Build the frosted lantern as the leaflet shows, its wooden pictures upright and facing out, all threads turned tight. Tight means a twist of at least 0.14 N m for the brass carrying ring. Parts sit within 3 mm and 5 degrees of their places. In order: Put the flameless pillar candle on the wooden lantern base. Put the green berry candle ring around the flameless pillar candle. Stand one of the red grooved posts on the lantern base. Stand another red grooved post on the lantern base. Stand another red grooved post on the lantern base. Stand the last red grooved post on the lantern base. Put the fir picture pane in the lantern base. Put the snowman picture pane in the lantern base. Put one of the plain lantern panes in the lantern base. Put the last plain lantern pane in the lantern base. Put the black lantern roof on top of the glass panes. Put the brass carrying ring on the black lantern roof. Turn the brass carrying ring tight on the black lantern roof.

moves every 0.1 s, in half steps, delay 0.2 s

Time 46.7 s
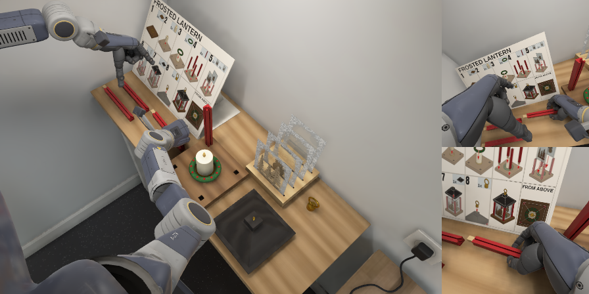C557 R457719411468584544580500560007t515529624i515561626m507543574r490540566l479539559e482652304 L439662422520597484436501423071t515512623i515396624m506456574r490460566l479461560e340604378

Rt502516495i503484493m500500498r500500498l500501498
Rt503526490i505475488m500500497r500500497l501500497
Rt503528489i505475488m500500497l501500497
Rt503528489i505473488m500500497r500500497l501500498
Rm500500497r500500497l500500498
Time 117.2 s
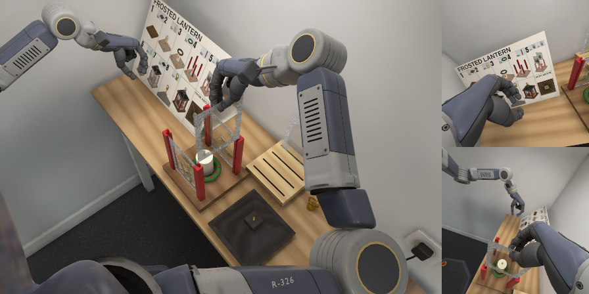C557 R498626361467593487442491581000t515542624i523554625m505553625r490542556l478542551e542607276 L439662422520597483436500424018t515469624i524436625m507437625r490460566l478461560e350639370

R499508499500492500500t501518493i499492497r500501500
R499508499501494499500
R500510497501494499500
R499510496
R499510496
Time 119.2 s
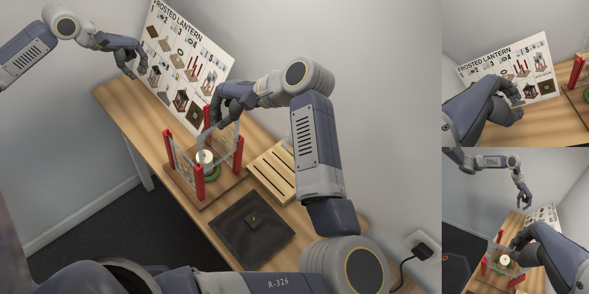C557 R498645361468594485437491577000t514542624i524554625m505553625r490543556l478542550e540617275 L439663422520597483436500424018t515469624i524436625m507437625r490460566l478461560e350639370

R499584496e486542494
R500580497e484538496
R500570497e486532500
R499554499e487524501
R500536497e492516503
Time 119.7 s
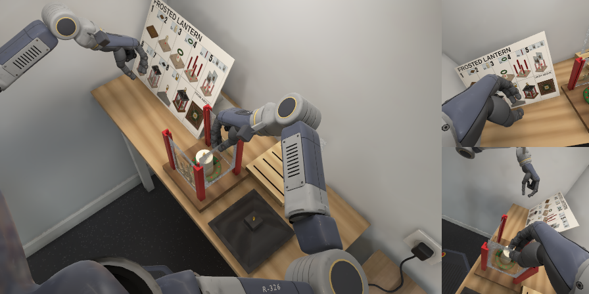C557 R498667361468594485437491577000t514542624i524554625m505553625r490543556l478542550e536628274 L439662422520597483436500424018t515469624i524436625m507437625r490460566l478461560e350639370

R500522497e494510503
R500512497e497506503
R500504497e497502503
R500500497e500500503
hold
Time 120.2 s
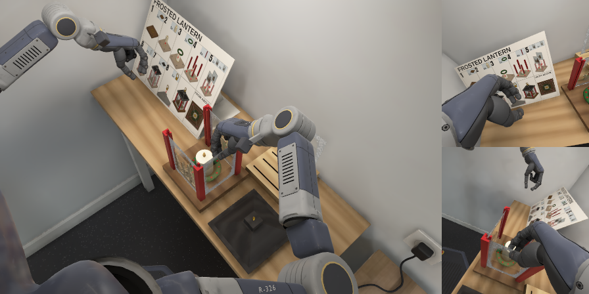C557 R498674361468594485437491577000t514542624i524554625m505553625r490543556l478542550e535631273 L439662422520597483436500424018t515469624i524436625m507437625r490460566l478461560e350639370

R499500496
hold
Rt501513495i498494498m500492496
Rt500505499i499498500m500497499
R500498497t500499500i500501500m500501500
Rt500498500i501502500m500502500
R499496499t500497500i501504500m500504500 L501498496
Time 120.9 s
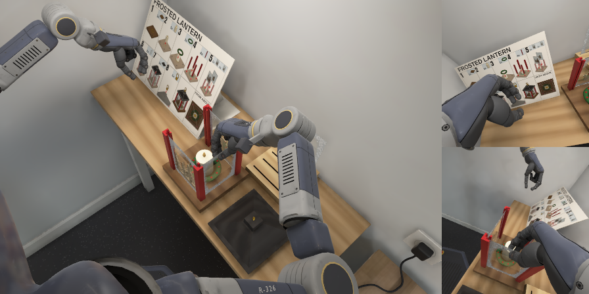C557 R498674361468594485437491577000t514540625i523555625m506554626r490543556l478542550e535631273 L439662422520597483436500424018t515469624i524436625m507437625r490460566l478461560e350639370

R497494497t500496500i500504500m500504500 L513498493503500500500
R500488497t500492500i500507500m500507500r500498504l500499503 L528496489506500497500
R501476496i500505500r500499504 L555496479510500496500
R503464494500502500500i500503500r500498507l501498506 L582494469514500494500
R510460487499508501500t501498500l501499503 L602494460517502491500e550512524
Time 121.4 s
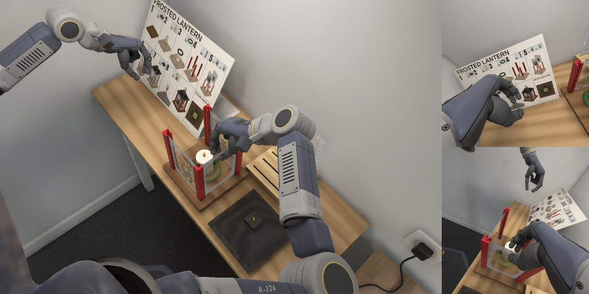C557 R498671361468594485437491577013t514533625i524561625m506561625r490541559l478541553e536630273 L445662421522597487436504424018t515469624i524436625m507437625r490460566l478461560e353641371

R520462477500518503500r500500504 L614494456518502490500e561514527
R531470463500530503500r500500502l500500502 L619494454521500490500e575518527
R541480453497540503500m501500500r500500502 L620494453521500490500
R545486446496546504500e504504411 L620496453521502490500
R548490443496548504500r500500502l500500502e498502405 L620500456521502490500
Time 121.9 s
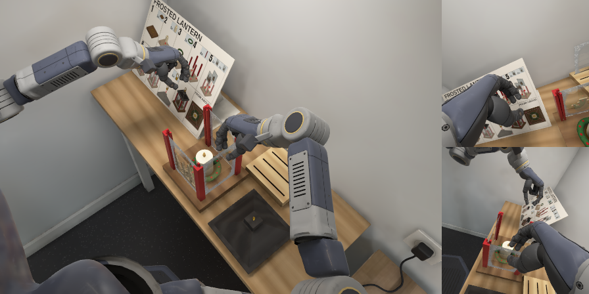C557 R505662355464593492455491589016t515531625i524562625m506563626r490541565l478540557e538629260 L476661410529596503436522427018t515469624i524436625m507437625r490460566l478461560e371645377

R549494442496548504500e488504407 L619502457520500489500
R548496443496548504500e481506411 L617504459520500489500
R548498443497550503500e474506415 L617508459521500490500
R548500443496550501500e470504419 L617510459521500490500
R547504445494550503500e467504428 L617510459523500489500
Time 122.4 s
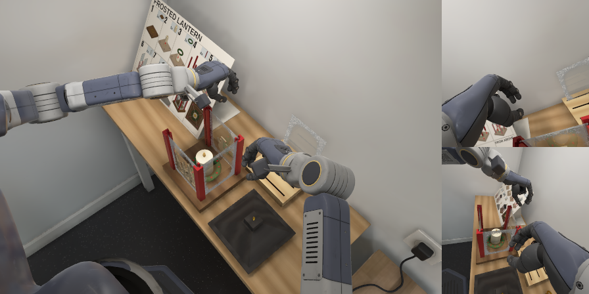C557 R518661340460591507501493600016t515531625i524562625m507563626r490541566l478540559e534630234 L510662399538590520438541433018t515469624i524436625m507437625r490460566l478461560e397648379

R547508445496548504500e464504434 L616512460523502489500
R547510445496548504500e462506436 L616514460521502490500
R545510446497548503500e459506445 L613514463520500489500
R541510450496544501500 L603512467518500490500
R534508457496538501500 L588510471516500493500
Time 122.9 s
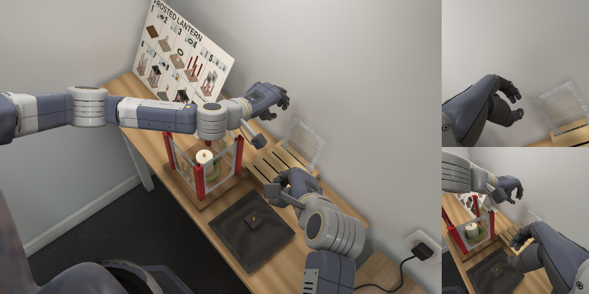C557 R532663326463591521546497589016t515531625i524562625m507563626r490541566l478540559e523632215 L543665388546581536442558444018t515469624i524436625m507437625r490460566l478461560e426644373

R523506472497526503500 L559506483511500494500
R511504483499516501500 L534504494507500496500
R504502493 L514502503
R499500499499502499500
hold
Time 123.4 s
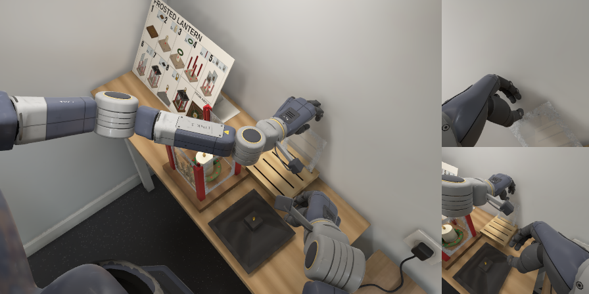C557 R538665319467590528564500577016t515531625i524562625m507563626r490541566l478540559e517633210 L558667383550575543444566450018t515469624i524436625m507437625r490460566l478461560e440639364

hold
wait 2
R496498501 L496496501
R494498503 L494496503
L494498503
hold
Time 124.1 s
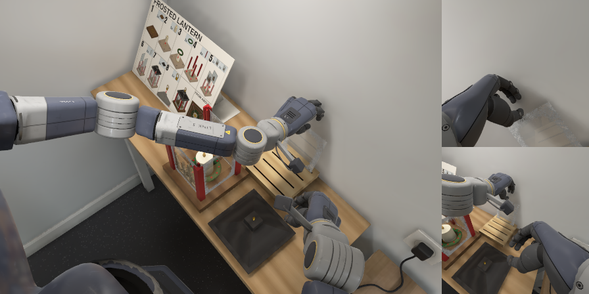C557 R538665319468591527565500576016t515531625i524562625m507563626r490541566l478540559e518633210 L558667383550575543444566450018t515469624i524436625m507437625r490460566l478461560e440639364

hold
L497504500
L497512500501498499500
L497524500
L496532499e506500491
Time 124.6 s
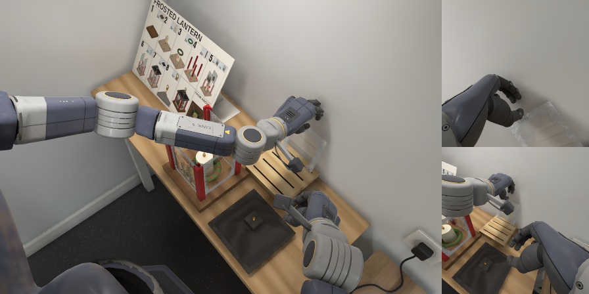C557 R538665319468591527565500576016t515531625i524562625m507563626r490541566l478540559e518633210 L558669384550575543444566449018t515469624i524436625m507437625r490460566l478461560e440639364

L496532499
L496526501
L497520500
L496512499
hold
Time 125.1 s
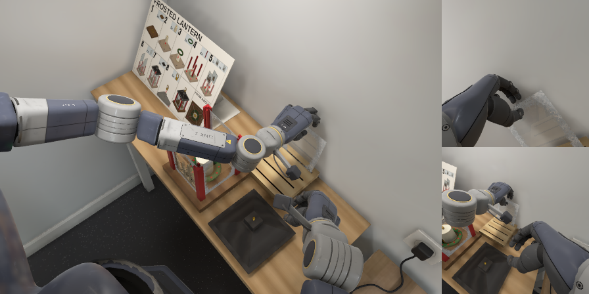C557 R538665319468591527565500576016t515531625i524562625m507563626r490541566l478540559e518633210 L558677384550575544445566449018t515469624i524436625m507437625r490460566l478461560e441640361

hold
hold
L497498500t500495500i500504500m500505500
hold
Lt500495500
Lt500496500i500504500m500505500
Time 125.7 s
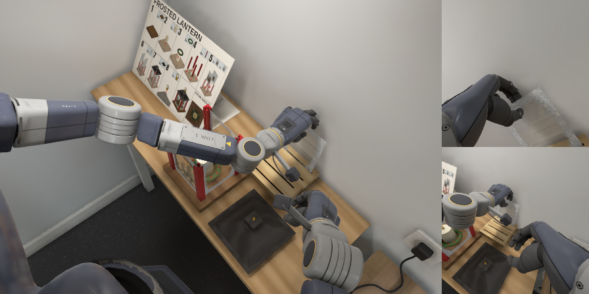C557 R538665319468591527564500576016t515531625i524562625m507563626r490541566l478540559e518633210 L558677384550575544445566449012t515466624i524439625m507440625r490460566l478461560e441640361

Lt500496500i500504500m500505500
Lt500496500i500504500m500505500
Lt500501500i500504500m499500500
Lt500496499i499501500m499503499
Lt501489496i498504498m499506497r500500498l501499498
Lt502482493i498506497m500509495r500500497
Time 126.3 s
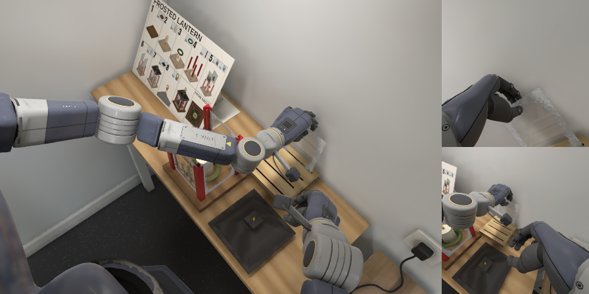C557 R538665319468591527564500576016t515531625i524562625m507563626r490541566l478540559e518633210 L558677384550575544445566449005t515463625i524444626m506444626r490460566l478461560e441640361

L497496500t502480492i498508497m500509495l501499497
L497490500t502482493r500500497
L496480499t502483494m499509496r500500497l501500498
L493470499i499507497l500500498
L487464493r500500497l500500498
L479460485
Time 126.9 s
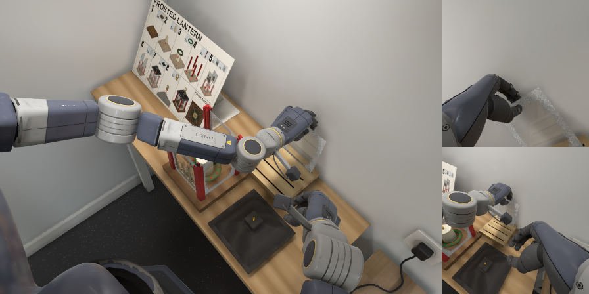C557 R538665319468591527565500576016t515531625i524562625m507563626r490541566l478540559e518633210 L558675384549575544444566449001t515461624i523445625m507445625r490460561l479460556e440640362

L470460479500502500500m498509495r500499497l500499498
L462458479500504500500
L455450486501512504500e459504535
L453436499500520508500r500499498l500499498e451492552
L455422517500530514500e445474567
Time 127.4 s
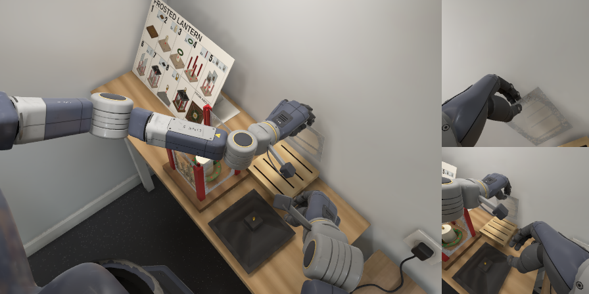C557 R538665319468591527564500576016t515531625i524562625m507563626r490541566l478540559e518633210 L551665379550576542443566451000t515459624i523446624m506447625r490459558l478459553e432642369

L453410530500538517500e441450579
L451406533501542518500t501484494i499507498r499499499e439424586
L448412530501544518500e439402584
L446420526501544518500e438386574
L446430523500540517500e441388557
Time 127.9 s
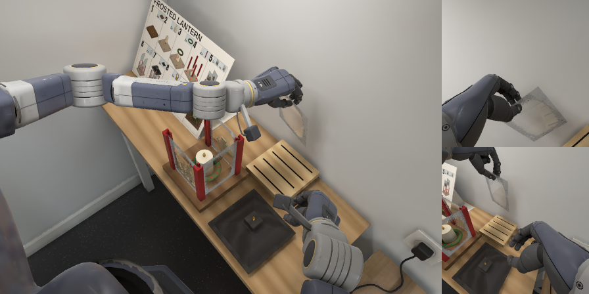C557 R538665319468591527564500576016t515531625i524562625m507563626r490541566l478540559e518633210 L539643384550582527422556473000t515459624i523446625m505447624r490458556l478458551e416627389

L446438523500538517500e446416537
L441444520500538517500e452456520
L434446516500542520500e460474511
L426454512500544520500e467482507
L421462509499546518500e472484506
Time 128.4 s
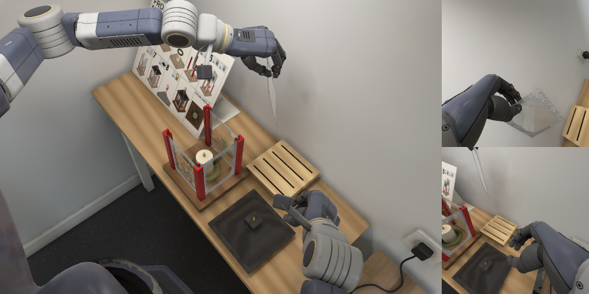C557 R538665319468591527565500576016t515531625i524562625m507563626r490541566l478540559e517633210 L523627390542590511409542505000t515459624i523446625m505447624r489458556l478458551e402608398

L417474504501546518500
L414482499501546518500
L408492496500544520500
L405500493499542521500t500484493m500507497r500499500
L407506492500542520500e482490501
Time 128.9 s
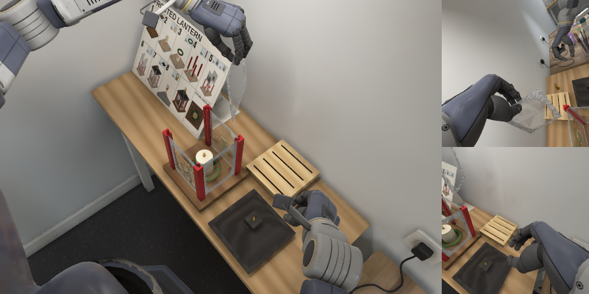C557 R538665319468591527565500576016t515531625i524562625m507563626r490541566l478540559e518633210 L501620390527596498414526544000t515459624i523446625m505447624r489458556l478458551e394606399

L412510492501540518500
L429516492500530517500
L448518493499522513500
L470516496500512508500
L487512499
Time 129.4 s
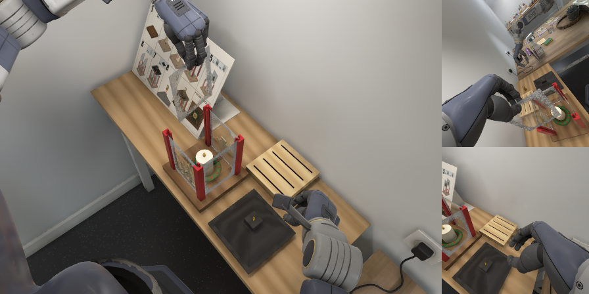C557 R538665319468591527564500576016t515531625i524562625m507563626r490541566l478540559e517633210 L479623388510599492431513571000t514459624i523447625m506447625r490457556l478458551e389606399

hold
hold
hold
hold
hold
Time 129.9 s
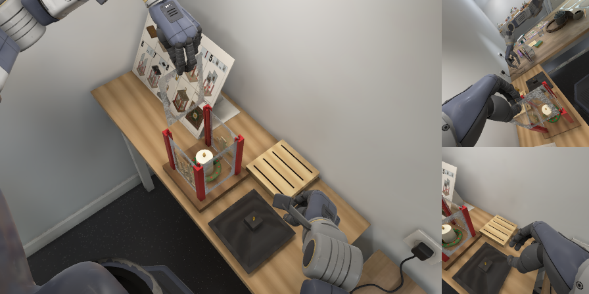C557 R538665319468591527565500576016t515531625i524562625m507563626r490541566l478540559e518633210 L476625388508599492433511573000t514459624i523447625m506447624r490457556l478458551e388607399

L500498497
hold
hold
L497500497
hold
